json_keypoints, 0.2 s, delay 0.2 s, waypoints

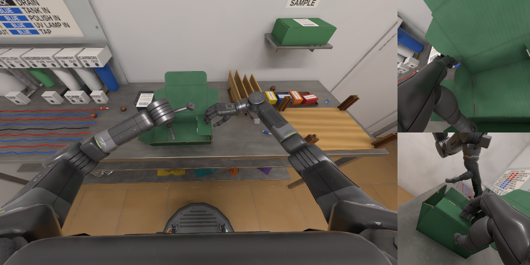R 506 -71 77, -5 55 -83, -8 83 56, 34, tips 15 22 124, 21 71 125, 4 72 125, -13 72 121, -27 74 109. L 489 132 87, 2 1 -100, -93 -36 -2, 96, tips 15 37 106, 21 -129 107, 4 -130 108, -12 -131 105, -31 -125 84. Base. Head -1 51. Camera 87 -1 574, 59 -1 -81, -2 -100 0
{"right": {"points": [512.5, -137.4, 176.4, 508.7, -93.4, 61.6, 504.3, -48.5, 91.8], "thumb": [15.1, 22.3, 124.1], "index": [21.0, 71.2, 124.9], "middle": [4.3, 71.9, 125.3], "ring": [-12.7, 71.7, 121.5], "little": [-27.2, 73.6, 109.2]}, "left": {"points": [486.8, 130.9, 207.1, 434.8, 110.9, 86.0, 543.2, 152.3, 88.2], "thumb": [15.5, 36.7, 106.4], "index": [20.7, -129.3, 107.4], "middle": [3.7, -130.5, 108.0], "ring": [-12.3, -130.8, 104.7], "little": [-30.5, -124.7, 83.8]}, "base": [0.0, 0.0, 0.000], "head": [-0.017, 0.895]}

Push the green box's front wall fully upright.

{"right": {"points": [512.8, -137.3, 173.0, 508.5, -93.2, 58.5, 504.4, -49.6, 87.4], "thumb": [15.3, 22.5, 124.3], "index": [20.9, 70.9, 124.7], "middle": [4.2, 66.4, 123.9], "ring": [-12.7, 71.8, 121.4], "little": [-27.2, 74.1, 109.2]}, "left": {"points": [489.6, 134.5, 188.9, 429.3, 112.1, 72.1, 537.8, 152.5, 65.9], "thumb": [15.2, 36.8, 105.5], "index": [20.6, -129.4, 107.3], "middle": [3.7, -129.8, 108.3], "ring": [-12.2, -130.9, 104.7], "little": [-30.9, -124.6, 83.8]}, "base": [-0.1, 0.0, -0.001], "head": [-0.025, 0.890]}
